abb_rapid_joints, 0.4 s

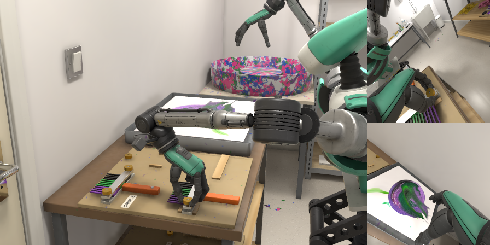R joints 161 81 -94 98 95 -105 18, 424 -420 333, 0 0 -100, 100 0 0, 96, tips 15 -12 123, 21 106 124, 4 106 125, -13 107 122, -28 104 102. L joints 132 47 -128 78 122 -115 -163, 486 350 49, -1 0 -100, 99 -12 -1, 17, tips 15 -30 124, 23 -62 125, 6 -64 125, -10 -42 56, -22 -41 51. Torso joints 152. Base. Camera 243 1273 577, 25 -91 -32, -96 -26 0
T_ROB_R: MoveAbsJ [161.2,80.6,-94.3,98.1,95.5,-104.8,18.0], vmax, fine, tool0;
T_ROB_R: g_MoveTo 96.0;
T_ROB_R: Set_thumb [14.9,-12.0,123.1];
T_ROB_R: Set_index [21.1,105.6,124.2];
T_ROB_R: Set_middle [3.9,106.3,125.3];
T_ROB_R: Set_ring [-12.5,106.7,121.6];
T_ROB_R: Set_little [-28.2,104.4,102.2];
T_ROB_L: MoveAbsJ [132.4,47.4,-127.5,77.9,122.2,-115.0,-163.5], vmax, fine, tool0;
T_ROB_L: g_MoveTo 17.2;
T_ROB_L: Set_thumb [15.0,-30.4,123.7];
T_ROB_L: Set_index [23.5,-61.8,125.0];
T_ROB_L: Set_middle [6.1,-63.5,124.5];
T_ROB_L: Set_ring [-10.3,-42.0,56.3];
T_ROB_L: Set_little [-21.7,-41.5,51.1];
Set_torso [152.4];
Set_base [0.0,0.0,0.0];

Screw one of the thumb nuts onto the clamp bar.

T_ROB_R: MoveAbsJ [161.4,80.5,-94.1,97.8,95.5,-105.1,17.9], vmax, fine, tool0;
T_ROB_L: MoveAbsJ [133.1,47.4,-127.6,79.0,121.2,-115.2,-164.5], vmax, fine, tool0;
T_ROB_L: g_MoveTo 2.5;
T_ROB_L: Set_thumb [14.4,-42.2,120.3];
T_ROB_L: Set_index [22.9,-56.3,123.4];
T_ROB_L: Set_middle [6.0,-57.7,122.6];
T_ROB_L: Set_ring [-10.5,-42.2,56.1];
T_ROB_L: Set_little [-21.3,-41.5,51.0];
Set_torso [151.4];
Set_base [0.0,-0.1,0.0];
